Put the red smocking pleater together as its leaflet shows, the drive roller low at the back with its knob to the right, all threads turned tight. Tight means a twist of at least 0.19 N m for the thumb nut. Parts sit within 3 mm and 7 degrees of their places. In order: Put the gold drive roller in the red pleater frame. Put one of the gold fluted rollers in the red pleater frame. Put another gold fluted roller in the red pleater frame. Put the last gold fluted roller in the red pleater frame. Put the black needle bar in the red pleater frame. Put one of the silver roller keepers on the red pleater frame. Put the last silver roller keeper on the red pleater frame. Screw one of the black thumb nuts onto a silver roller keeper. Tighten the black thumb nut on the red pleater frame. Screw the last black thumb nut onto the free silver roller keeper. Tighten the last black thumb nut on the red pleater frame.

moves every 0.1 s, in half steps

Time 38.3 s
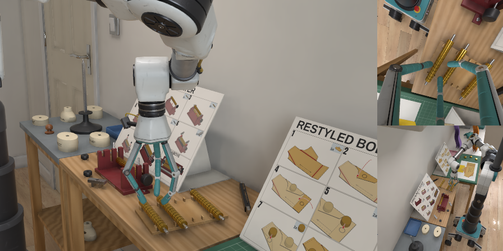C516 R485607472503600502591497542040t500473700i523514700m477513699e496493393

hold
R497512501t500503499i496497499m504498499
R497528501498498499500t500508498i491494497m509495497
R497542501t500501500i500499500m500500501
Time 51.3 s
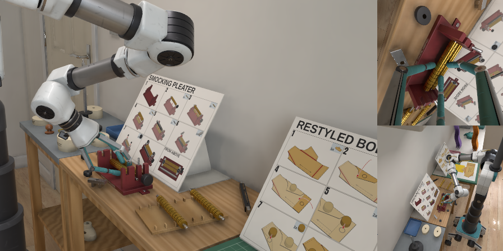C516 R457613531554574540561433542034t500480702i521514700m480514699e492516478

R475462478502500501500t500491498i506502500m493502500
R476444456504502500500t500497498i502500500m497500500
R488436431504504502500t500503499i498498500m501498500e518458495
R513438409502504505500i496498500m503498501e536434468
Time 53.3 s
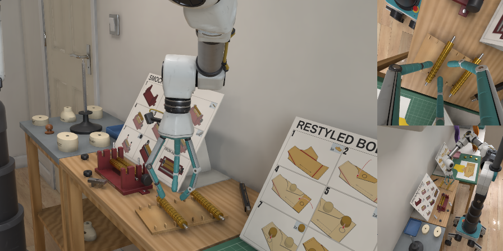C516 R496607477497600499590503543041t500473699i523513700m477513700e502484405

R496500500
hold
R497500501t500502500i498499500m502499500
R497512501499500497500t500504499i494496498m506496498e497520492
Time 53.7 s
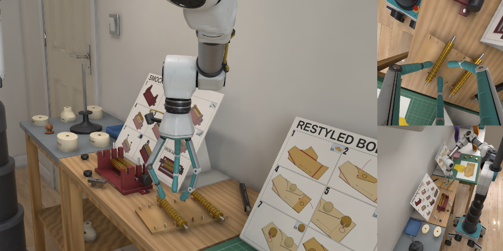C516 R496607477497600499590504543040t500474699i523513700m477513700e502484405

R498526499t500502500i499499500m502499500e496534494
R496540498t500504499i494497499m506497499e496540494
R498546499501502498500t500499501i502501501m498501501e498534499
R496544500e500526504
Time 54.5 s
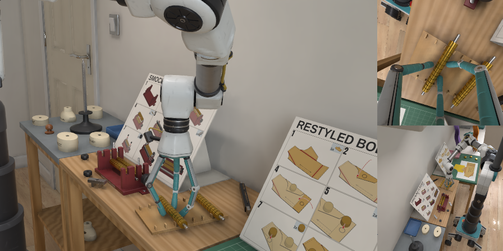C516 R496618477498600499590502543035t500476700i521512699m479512699e502493407

hold
Rt500513500i496498500m504498500
hold
Rt500514499
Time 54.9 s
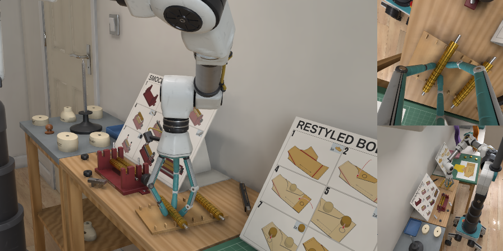C516 R496618477498600499590502543028t500482701i518512700m482512700e502492407

Rt500517497i497498500m502498500
Rt500516496i497496499m503496499
Ri496493499m504493499
Ri495489498m505489498
Ri494487497m506487497
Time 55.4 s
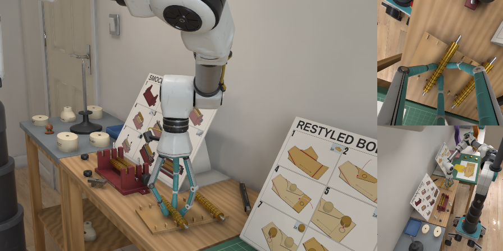C516 R496618477498600499590502543026t500485701i518512700m482512700e502492407

Ri494485496m506485496
hold
hold
hold
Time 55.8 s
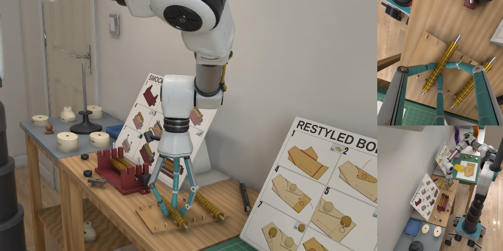C516 R496618477498600499590502543026t500483702i518510700m482510700e502492407

hold
R498498499
R498496499
R497494501
R497492501
R497488501501500498500
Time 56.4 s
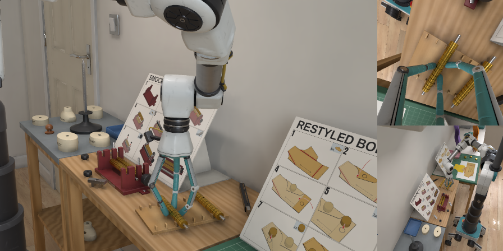C516 R496618477498600499590502543026t500483702i518510700m482510700e502492407

R495472502505500494500
R491456505509500489500
R483444514515498481500
R474436523521496472500
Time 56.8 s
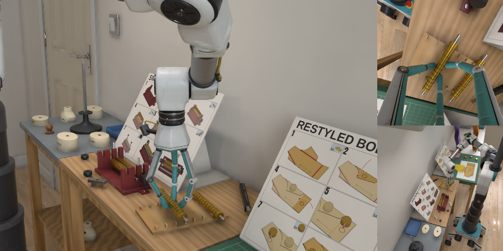C516 R496612478504600504590494543026t500483702i518509700m482509700e501489402

R466438535525496470500
R461442546526496468500
R455448556526496468500
R450452567526496468500
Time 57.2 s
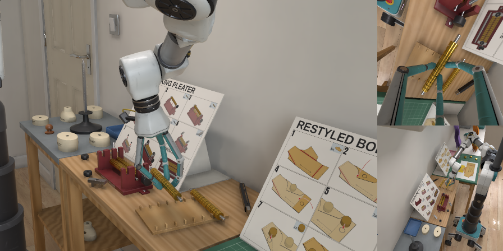C516 R491602486523595520585470543026t500482702i517509700m482509700e500488399

R443454582523494469500
R438456593520494472500
R436462602513494477500e533538625
R437466605506494487500
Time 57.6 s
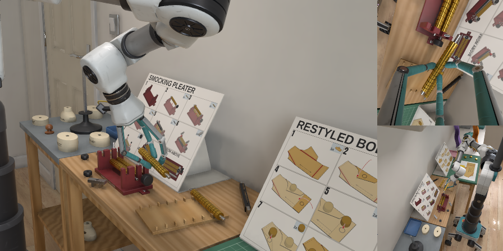C516 R481594502538587533577451541025t500482702i517509699m482508700e504495416

R438472608495492498500
R439480609486494507500
R441490609480494515500
R445500607475494521500
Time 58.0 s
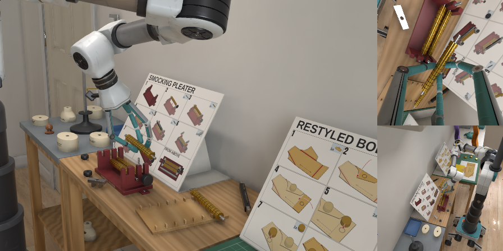C516 R471591522535589528576455547025t500482702i517509699m482508700e506498444

R451514592472494527500
R462528573474496528500
R478538543482498520500
R489540519490498513500
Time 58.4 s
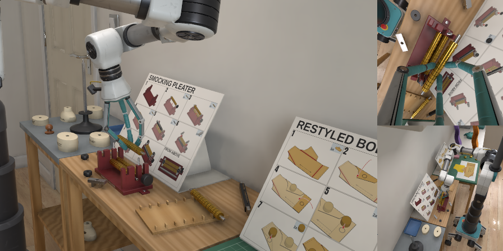C516 R463596535520597514580475554025t500482702i517509699m482508700e503501460

R497526503
hold
R498500499
R497498501500500500500
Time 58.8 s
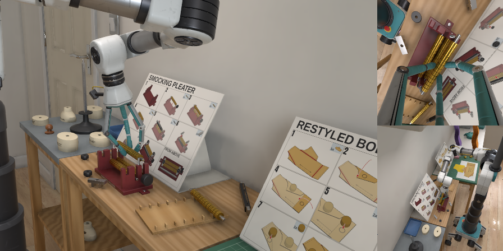C516 R462600535518598512580478555025t500482702i517509699m482508700e503503460

hold
R497498501
R499506502499500502500
R501518503499498502500
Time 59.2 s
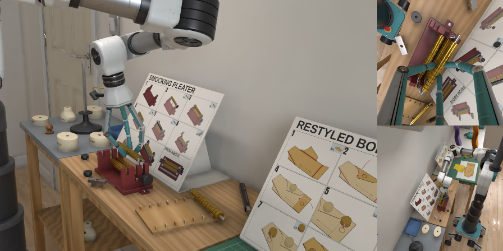C516 R462602535517598512581479555025t500482702i517509699m482508700e503504461

R502528501
R499530502
R497526501
R497522501
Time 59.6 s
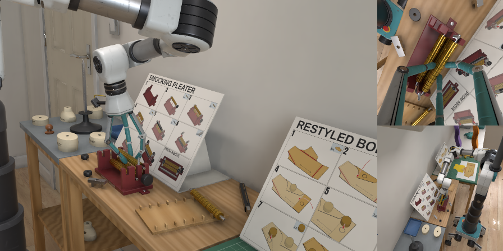C516 R463607535517598512580480556025t500482702i517509699m482508700e502507460

R497514501
R497504501
hold
hold
Rt500509498i500501500m500501500
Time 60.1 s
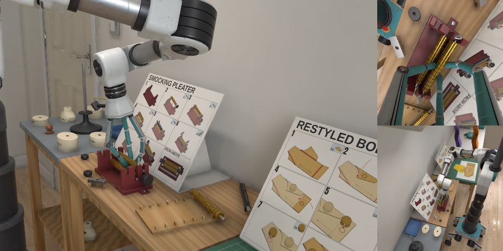C516 R463609535517598512580480556025t500482702i517509699m482508700e502508461

Rt500501500i500500501m500500501
R497494501t500499500i501500500m499500500
R497492501t500498500i501499500m499499500
R496492500t500498499i502500499m498500499
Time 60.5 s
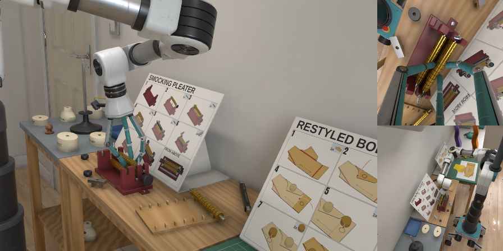C516 R463608535517598512580479556029t500479703i518510700m481510700e502508461

R496490498t500498499i503501499m497501499
R495476496501500498500t500491498i507504500m493504500
R494460493505502494500t500493498i507504500m493505500
R503442479514502484500t500497498i503503500m497503500
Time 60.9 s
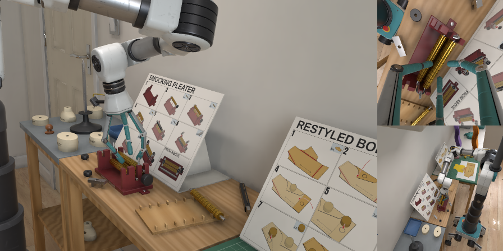C516 R463604535518598513580478556044t500471701i525513700m475513700e502506460

R518432464522502477500i499500500m501500500
R542436447526504472500t500502500i497499500m503499500
R562450432528506473500t500501500
R578468421524506476500t500501500
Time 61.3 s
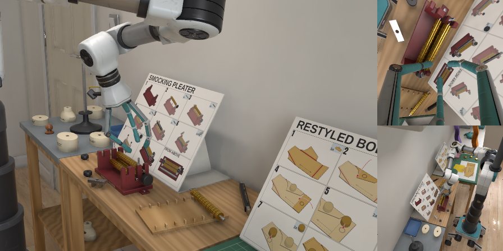C516 R470593527533591527576458549041t500473700i523513699m476514699e506499448

R586480418522506481500
R590494418513506491500
R592502419505506498500
R595508422496506509500
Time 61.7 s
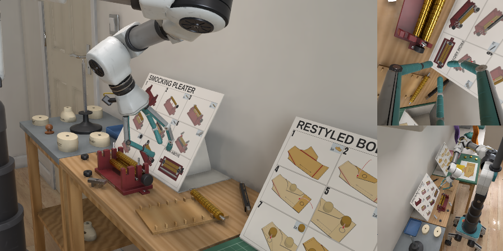C516 R488591513540585534575448541041t500473700i523513699m477513699e506493422

R594514424489506519500
R593516432483506527500
R588520437479506532500
R580522446476506533500
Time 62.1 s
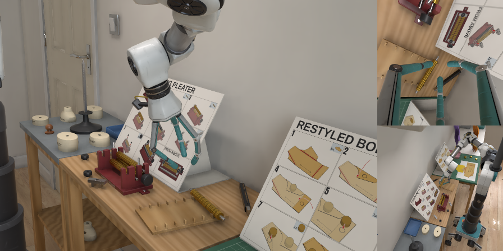C516 R504595499528593524583464543041t500473700i523513699m477513699e502486405

R572524454473506534500
R562530460473504534500
R555534466473504534500
R540540474476502529500
